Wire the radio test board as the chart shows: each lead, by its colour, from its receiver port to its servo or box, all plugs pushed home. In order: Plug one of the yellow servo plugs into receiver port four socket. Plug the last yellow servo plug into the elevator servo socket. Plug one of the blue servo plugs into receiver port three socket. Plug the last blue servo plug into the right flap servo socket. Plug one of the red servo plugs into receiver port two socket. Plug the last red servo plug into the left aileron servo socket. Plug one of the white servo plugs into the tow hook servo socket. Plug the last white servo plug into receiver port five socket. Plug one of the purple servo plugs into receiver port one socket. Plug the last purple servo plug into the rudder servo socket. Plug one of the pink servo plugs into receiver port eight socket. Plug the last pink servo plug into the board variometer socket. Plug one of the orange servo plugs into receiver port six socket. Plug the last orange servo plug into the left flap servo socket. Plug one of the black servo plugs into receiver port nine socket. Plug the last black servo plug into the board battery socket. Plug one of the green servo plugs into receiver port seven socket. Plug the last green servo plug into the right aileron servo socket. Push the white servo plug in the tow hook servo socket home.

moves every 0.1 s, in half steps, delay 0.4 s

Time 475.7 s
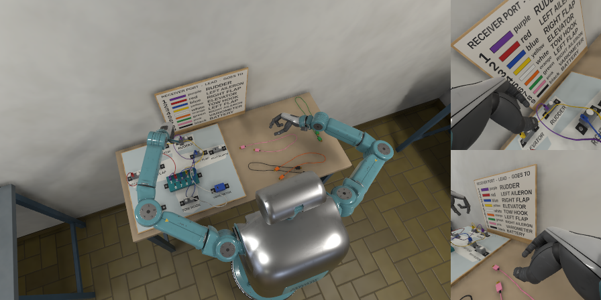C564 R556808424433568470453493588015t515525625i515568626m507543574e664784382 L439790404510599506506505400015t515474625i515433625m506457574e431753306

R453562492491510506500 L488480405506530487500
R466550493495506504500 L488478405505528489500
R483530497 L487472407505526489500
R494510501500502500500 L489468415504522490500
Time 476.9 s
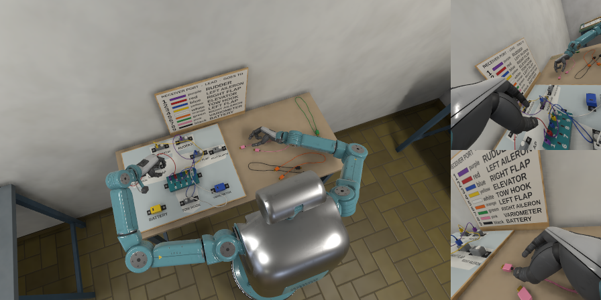C564 R536829422423557472466500594015t515525625i515568626m507543574e649801387 L434778363530595507465518408015t515474625i515433625m506457574e427765276

R482504491
R465508485
R461514483e469522504
R469520485e475520503
R479522489e481520500
R485522493e486518496
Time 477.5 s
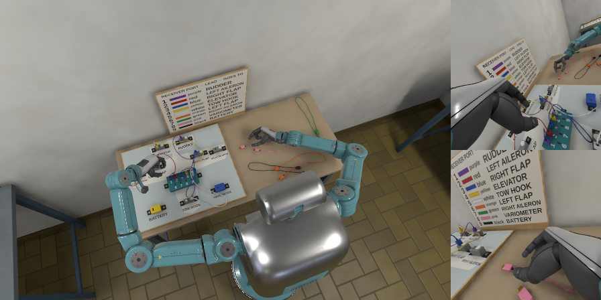C564 R533830420423558472466500594015t515525625i515568626m507543574e646804387 L434778363530595507465517408015t515474625i515433625m506457574e427765276

R490520496e490512496
R495518497
hold
R500508500
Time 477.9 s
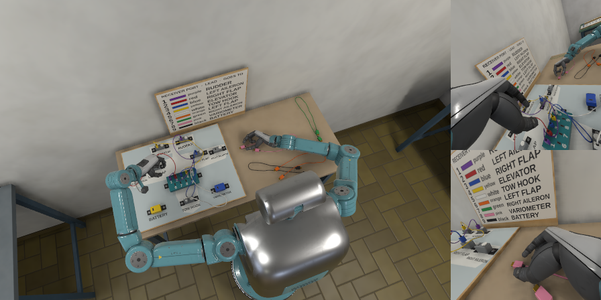C564 R527834418423558472466500594015t515525625i515568626m507543574e642808387 L434778363530595507466517408015t515474625i515433625m506457574e426765276

Ri499500500
Rt498500500
hold
Rt497500500
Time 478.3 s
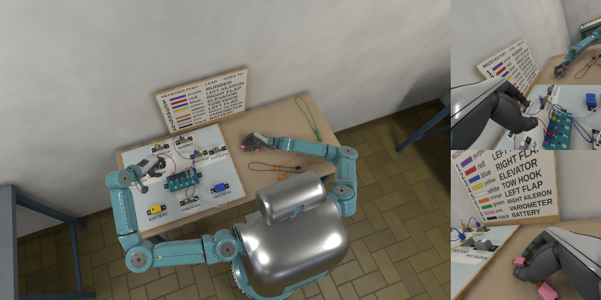C564 R526836417423557472466500594015t516525625i515567625m507543574e641809387 L434778363530595507466517408015t515474625i515433625m506457574e427765276

Rt498504500i499497500
Rt499506500i500495500
hold
Rt499506500i500493500
Rt498506500i500493500
Ri500493499
Rt499506499i501491499
Rt499504498i501494498
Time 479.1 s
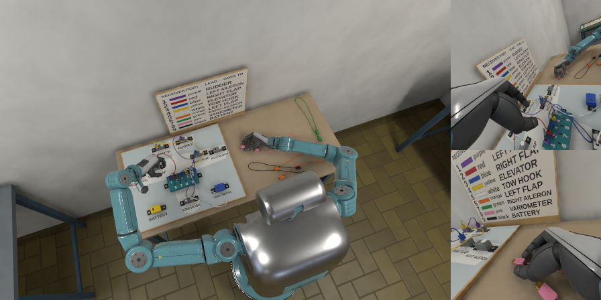C564 R526836418423557472466499594009t517530625i516565626m507543574e641809387 L434778363530595507466517408015t515474625i515433625m506457574e427765276

Rt499509497i501489497m500500498
Rt500514495i502485494m500500497
Rt500515495i502485495
Rm500500497
